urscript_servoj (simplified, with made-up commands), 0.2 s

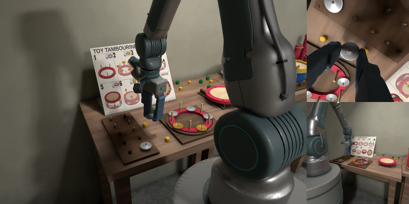R joints -15 17 129 2 30 75, 428 113 80, 5 3 -100, 88 47 6, 34. Torso joints 45. Camera -230 273 491, 85 -23 -48, -27 -96 -1
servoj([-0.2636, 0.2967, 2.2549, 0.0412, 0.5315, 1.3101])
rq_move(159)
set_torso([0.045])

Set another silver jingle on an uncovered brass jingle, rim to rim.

servoj([-0.1539, 0.2569, 2.3193, 0.0255, 0.5152, 1.2830])
rq_move(169)
